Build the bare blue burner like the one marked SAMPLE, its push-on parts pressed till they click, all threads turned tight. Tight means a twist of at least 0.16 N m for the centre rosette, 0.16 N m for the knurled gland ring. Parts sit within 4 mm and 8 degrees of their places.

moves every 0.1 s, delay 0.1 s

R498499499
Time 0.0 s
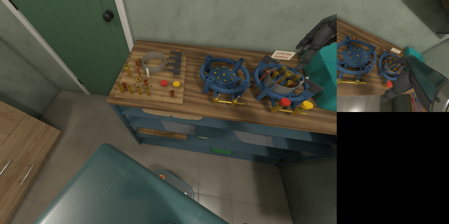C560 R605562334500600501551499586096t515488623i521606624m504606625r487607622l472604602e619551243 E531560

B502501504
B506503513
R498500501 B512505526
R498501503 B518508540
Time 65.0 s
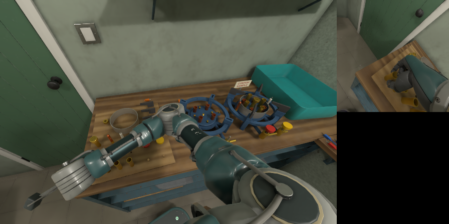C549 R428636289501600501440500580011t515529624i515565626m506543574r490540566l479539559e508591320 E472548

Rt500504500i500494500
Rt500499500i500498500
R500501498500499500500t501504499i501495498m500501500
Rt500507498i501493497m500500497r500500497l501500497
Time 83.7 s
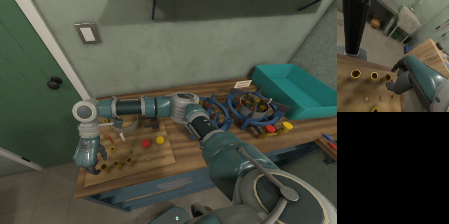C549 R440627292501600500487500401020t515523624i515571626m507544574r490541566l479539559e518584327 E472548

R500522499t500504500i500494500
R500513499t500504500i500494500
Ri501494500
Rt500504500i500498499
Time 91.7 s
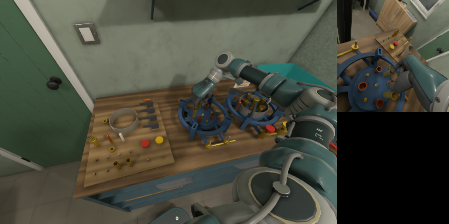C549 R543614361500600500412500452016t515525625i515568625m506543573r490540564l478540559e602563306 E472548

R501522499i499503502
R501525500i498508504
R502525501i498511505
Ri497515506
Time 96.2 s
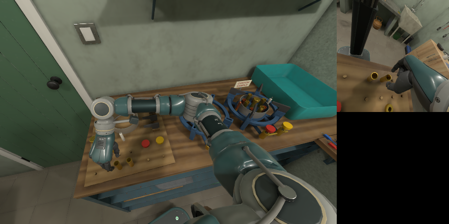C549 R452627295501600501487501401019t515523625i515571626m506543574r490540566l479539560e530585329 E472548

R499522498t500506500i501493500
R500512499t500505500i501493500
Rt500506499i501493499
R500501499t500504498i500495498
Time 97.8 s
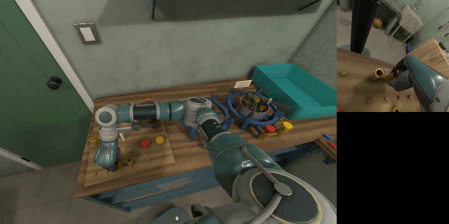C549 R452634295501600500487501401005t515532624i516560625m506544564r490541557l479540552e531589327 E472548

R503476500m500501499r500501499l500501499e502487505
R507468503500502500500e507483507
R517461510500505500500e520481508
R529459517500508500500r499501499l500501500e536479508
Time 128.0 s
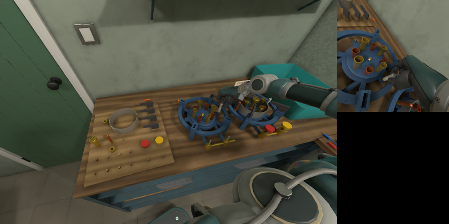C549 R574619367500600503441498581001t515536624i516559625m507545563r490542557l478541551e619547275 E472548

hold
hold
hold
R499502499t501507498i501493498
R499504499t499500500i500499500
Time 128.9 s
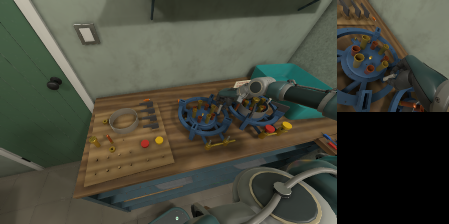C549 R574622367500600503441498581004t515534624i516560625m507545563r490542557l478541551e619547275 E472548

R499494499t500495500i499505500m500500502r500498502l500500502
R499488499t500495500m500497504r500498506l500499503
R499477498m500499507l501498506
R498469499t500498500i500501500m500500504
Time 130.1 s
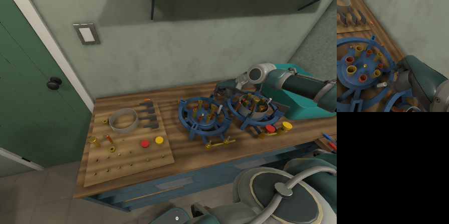C549 R571613371500600499441501581011t515528624i515566626m506543572r490540566l478539559e618549279 E472548

R500515498
R500518499t501498501
R499518499
R499517499
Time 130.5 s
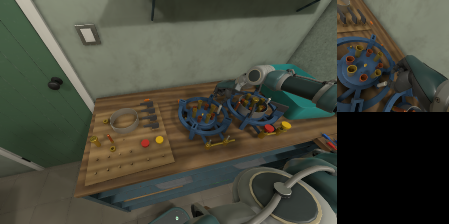C548 R571613373500600500442500581010t515530623i515566626m506544574r490540566l478539559e618549281 E472548

R499512500t501496502
R499505500
R499499499t501495502
R498493498
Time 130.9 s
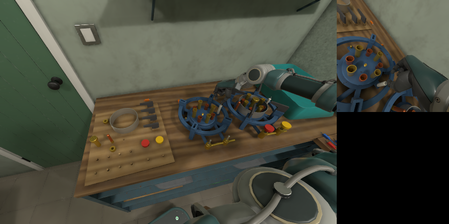C548 R571613372501600499441501581011t516529624i515566626m506544574r490540566l478539559e618549281 E472548

R498493497t500496501
R498495497t499500500
Rt499502499
hold
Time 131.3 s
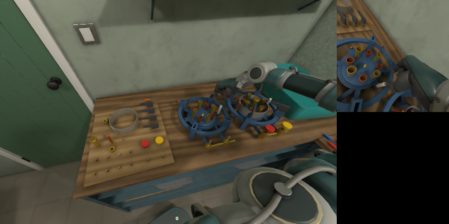C549 R571611371500600499441501581015t516525625i515566626m506544574r490540566l478539559e618548279 E472548

R498498499t500500499i500501500
R490494496t500498500i500502500
R479489492
R465489487e499505504
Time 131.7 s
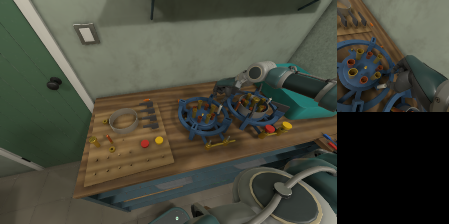C549 R568610370500600499441501581015t515526624i515567626m506544574r490540566l478539559e618548279 E472548

R452491483500499500500
R443494481
R439497480
R438498479
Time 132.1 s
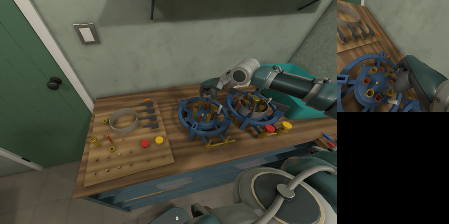C549 R547606363501600500441501581016t515525625i515568626m506544574r490540566l478539559e617550282 E472548

R438499478
R438500478
R438501479500499500500
R439501479
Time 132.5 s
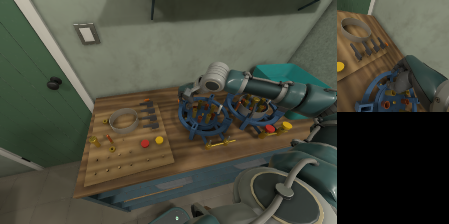C549 R520606355501600500441501580016t515525625i515568626m506544574r490540566l478539559e610556296 E472548

R438502478e463519541
R438503478
R439503478
R439504478
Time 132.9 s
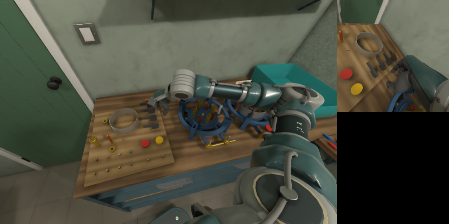C549 R493607346501600500440501580016t515525625i515568626m506544574r490540566l478539559e593565314 E472548

R439505478
R438506478e437515525
R439507478500499500500e436512519
R439509479e437511513
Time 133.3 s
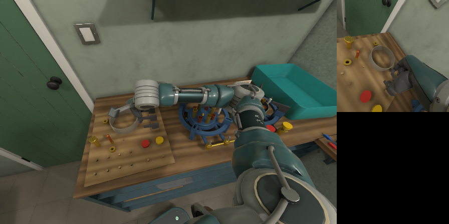C549 R467610336501600500440501580016t515525625i515568626m506544574r490540566l478539559e566574328 E472548

R440511479e438512507
R445513480e444510502
R452514482
R466515487501499501500
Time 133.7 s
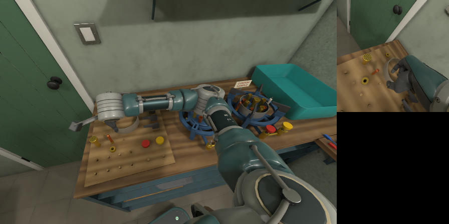C549 R442615328501600500439501580016t515525625i515568626m506544574r490540566l478539559e539578331 E472548

R480516491
R491510496
hold
hold
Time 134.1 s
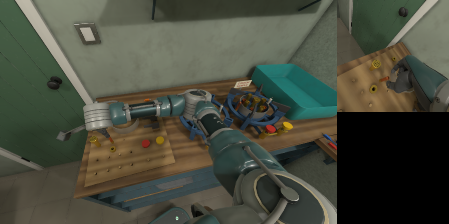C549 R434620326501600501439500579016t515525625i515568626m506544574r490540566l478539559e529582330 E472548

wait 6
R500500498
hold
hold
R500500499
hold
hold
hold
hold
hold
R500510498t500506500i500494500
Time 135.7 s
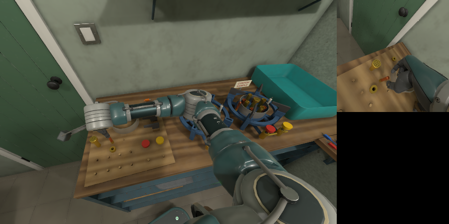C549 R434620326500600501439500579016t515525625i515568626m506544574r490540566l478539559e529582329 E472548

R500521498
R500524499t500506500i500494500
R500519499t500505500i501494500
R500510499t500505500i501494500
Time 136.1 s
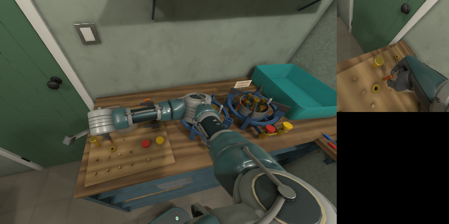C549 R435628325501600501439500579007t515531625i515562626m506544574r490540566l478539559e530586328 E472548

Rt500505500i501494500
Ri500497500
Rt500504498i500495498m500500499r500500499
Rt500507497i501491496m500500497r500500497l501500498
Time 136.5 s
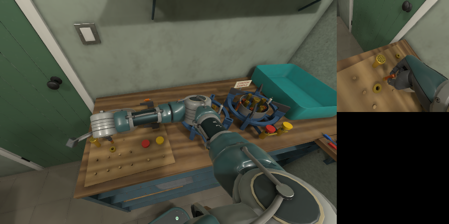C549 R435630326500600501439500579002t515534625i516558627m506544574r490540566l478539559e530587328 E472548

Rt501507497
Rt501511497i502490497m500500497r500500497l501500497
Rt501516495i502486495m500500497r500500497
Rm500500497l500500498
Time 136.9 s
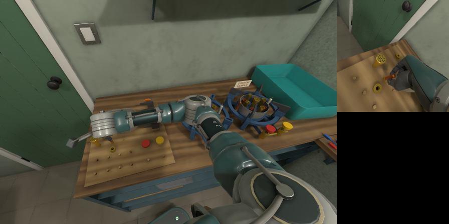C549 R435630326500600501439500579001t515534624i516557625m506544571r490540563l479540557e530587328 E472548

Ri503484494m500500497r500500497l500500498
Rt502515495m500500497l500501498
R499497499m500500497r500501497l500501498
R499494499
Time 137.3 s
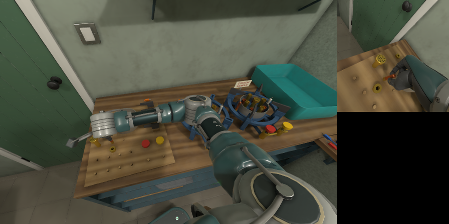C549 R435630326500600501439500579000t515535624i516557626m507544568r490540560l479540554e530587328 E472548

R500489498m500500497r500501498l500501498e498492503
R501485499
R508479502
R518474504m500501498r500501499l500501499
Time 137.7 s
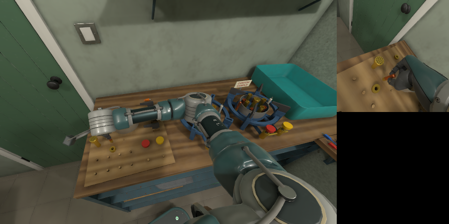C549 R435626326500600501439500579000t515535624i517557626m507544564r490541557l478541552e530584329 E472548

R534473509500501500500
R547475514
R554479516i502485495r500501499e556484500
R557482517e561482495
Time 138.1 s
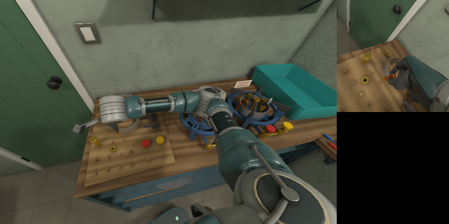C549 R449615330500600501440499580001t515535624i517557626m507545563r490542557l478542551e544579331 E472548

R558485517500501499500e563484489
R558488517e563484483
R559490518
R559492518
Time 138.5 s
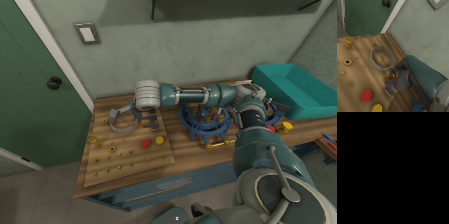C549 R474608338500600501440500580001t515535624i517557626m507545562r490542556l478542551e570572327 E472548

R560494518
R560497517
R560501518500501500500t503515495r499501500
R558504518
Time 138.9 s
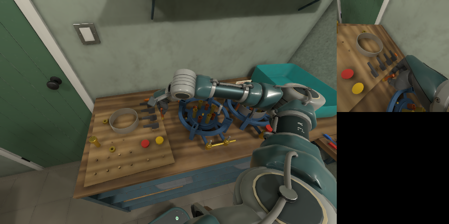C549 R500606346501600500440500580001t515535624i517557626m507545562r490542556l478542551e596564312 E472548

R553510516
R545516513
R530520508
R516519504
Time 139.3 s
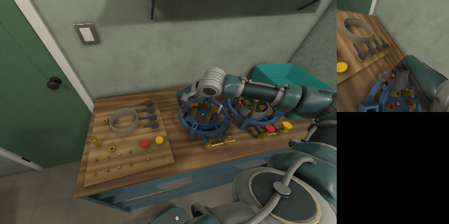C549 R523610354500600500441500581001t516535624i517557626m507545562r490543556l478542551e610556295 E472548

R505511501
R501504499
hold
hold
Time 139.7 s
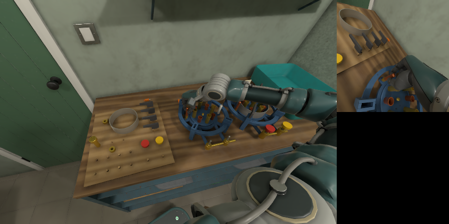C549 R528616356500600500441500581001t516535624i517557626m507545562r490543556l478542551e612555293 E472548

hold
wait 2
R500500500502501501500
R500502500503501503500
R500504499502500502500
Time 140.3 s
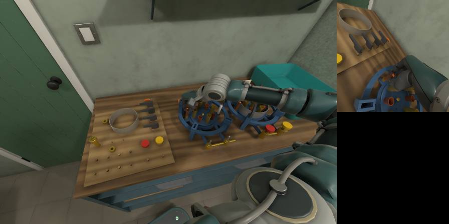C549 R528616356500600501441499581001t516535624i517557626m507545562r490543556l478542551e612555293 E472548

R500505498
R499505498
R499505499
R500505499500500500500
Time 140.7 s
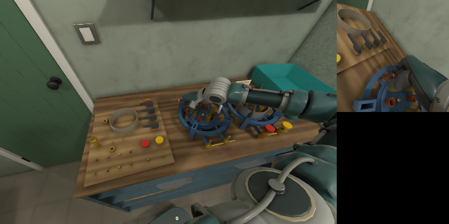C549 R528618356498600503441496581001t516535624i517557626m507545562r490543556l478542551e612555292 E472548

R500505498
R500505498
hold
hold
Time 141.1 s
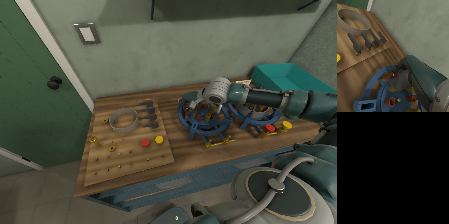C548 R528618357498600504441496581000t516536624i517557626m507545562r490543556l478542551e612555292 E472548

R500502499
R500498499
R499495499
R499493498
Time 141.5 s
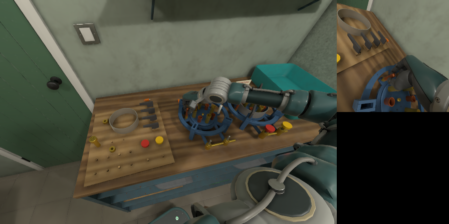C549 R528617356498600503441496581000t516536624i517557626m507545562r490543556l478542551e612555292 E472548

R499494498
hold
Ri502484494
hold
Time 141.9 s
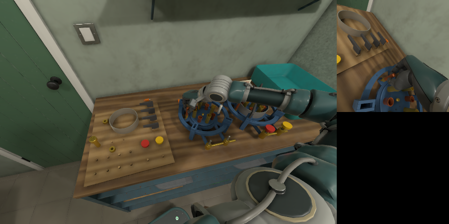C549 R528616356498600503441496581000t516536624i517557626m507545562r490543556l478542551e612555292 E472548

hold
hold
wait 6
R500502498501500501500
R500504498502500502500
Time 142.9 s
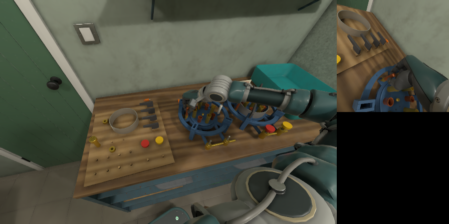C549 R528616356498600503441496581000t516536624i517557626m507545562r490543556l478542551e612555292 E472548

R500504499502500502500
R499505499
R499506499
R499506498
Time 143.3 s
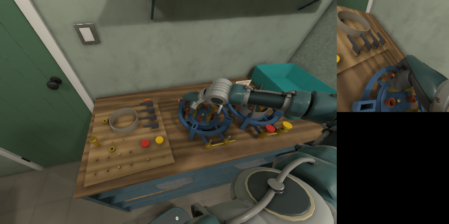C549 R528618356496600505441493581000t516536624i517557626m507545562r490543556l478542551e613554291 E472548

hold
R500500498
hold
hold
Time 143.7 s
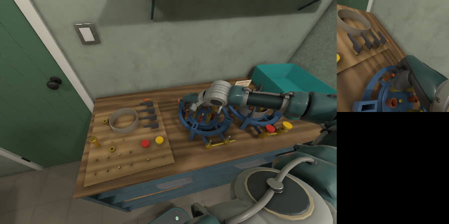C549 R528619356496600505441493581000t516536624i517557626m507545562r490543556l478542551e613554291 E472548

R499502499t502511497i501487495
R499504499t501504499i500496499
R499503499t500499500i500501500
R500501499i500502500
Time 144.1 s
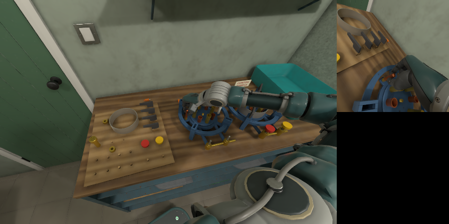C549 R528620356496600505441493581001t517535624i517557626m507545562r490543556l478542551e613555291 E472548

Rt499498500i500502500
R500499498t500498500i500502500
R499494498t500494500i500507500m500500502r500499501l500499501
R499488499t499495500i499507499r500500503l500500503
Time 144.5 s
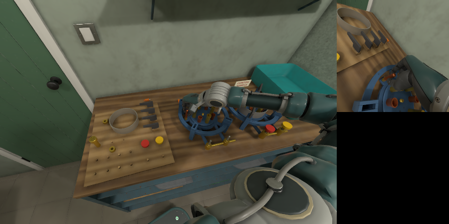C549 R528621356496600505441493581005t516533624i517560626m507545562r490543556l478542551e613555291 E472548

R499480499t499497500i499505499m500499507r500499504l500499504
R499474499m500500506r501497504l501498505
R496481501498500499500i499500500m500499504r500498505
R492491504497500497500m500500502r500499505
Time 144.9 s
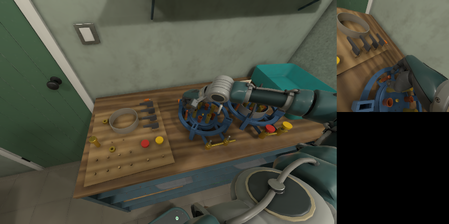C549 R528613356496600505442493581012t516528624i516566625m507544568r490541560l478541555e613553290 E472548

R490499507497500496500m500500502l500500502
R491503506497500497500
R494505503m500500502r500500502
R498507499m499500502r500500501l501500501
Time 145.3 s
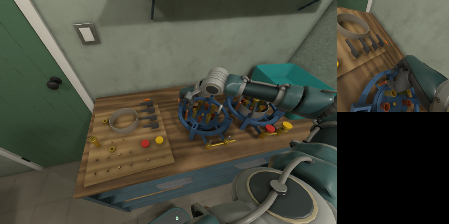C549 R525612359500600500441500581012t515528624i515566626m507544571r490540565l478540558e610557296 E472548

R500509498
R500512498m500500502
R500516498l500499501
R500519499t500499501
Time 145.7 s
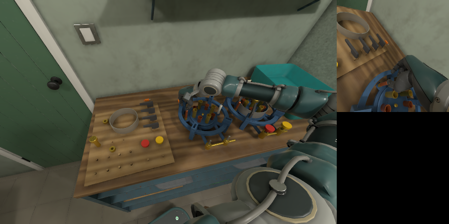C548 R524613360500600501441499581011t515529624i515566626m506544573r490540566l479540559e609558298 E472548

R500519500499500499500
Rt501497501
R501513501
R501507501t502496502
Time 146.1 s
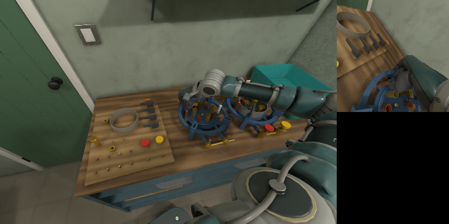C548 R524614361501600500441500581010t514530623i515566626m507544574r490540566l478539560e609559300 E472548

R500499500
R500494499
R499493498t500497501
R499495497t500501500
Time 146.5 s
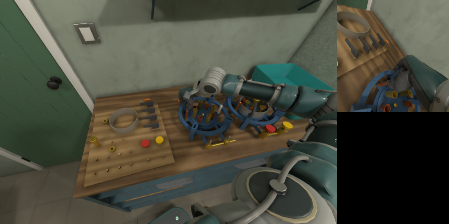C549 R524612359501600499441501581014t516527625i515566626m507544574r490540566l478539560e609558297 E472548

hold
Rt500502499
Rt499501499
Rt499497500i500505501m499499504
Rt499484502i500519502m499501521
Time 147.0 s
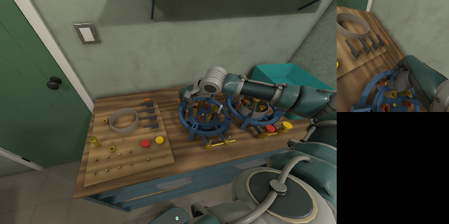C549 R524612359501600500441501581012t516528625i515566626m507544574r490540566l478539560e609558297 E472548

Rt500470501i502530501m497528545
Rt500466498i506531498m498553545
Rt500475496i506522496m500554527
Rt500487497i506510497m503539507
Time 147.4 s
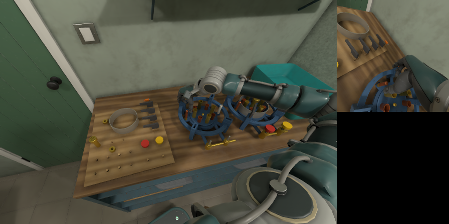C549 R524612359501600500441501581066t515501626i517596627m504567618r490540566l478539560e609558297 E472548

hold
hold
hold
R491494496t500503501i501499500m500496500
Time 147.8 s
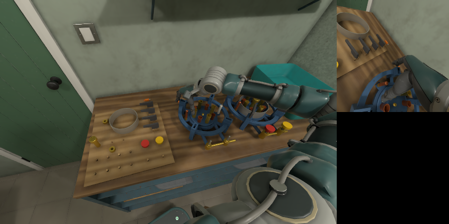C549 R524612359501600500441501581096t515488623i523601626m506606625r490540566l478539560e609558297 E472548

R480488492t500509502i501493500m500490500
R466488487500499500500t500511501i501492499m500488500e486505520
R454492483t500512501m500488500e478511527
R445494480t500510500i500493499m500488500e469515534
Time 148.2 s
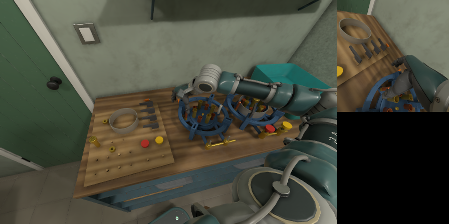C549 R516608356500600500441501581085t515496625i524594626m506597625r490540566l478539560e605560302 E472548

R441498478500499500500t500510500i500489500m500488500
R440499478t500510500i500487500m500488500
R440501477500499500500t500509500i500495500m500495500
R440502477t500508500i500495500m500495500
